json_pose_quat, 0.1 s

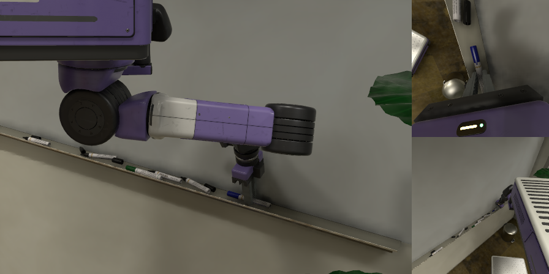R 758 255 877, 22 22 -95, 68 67 31, 14. Camera 256 -986 1548, 26 90 -34, 96 -26 4
{"arm": {"position": [0.758, 0.255, 0.877], "rotation": [0.058, 0.380, 0.911, 0.147], "gripper": 0.014}}

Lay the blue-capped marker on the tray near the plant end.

{"arm": {"position": [0.759, 0.255, 0.876], "gripper": 0.024}}
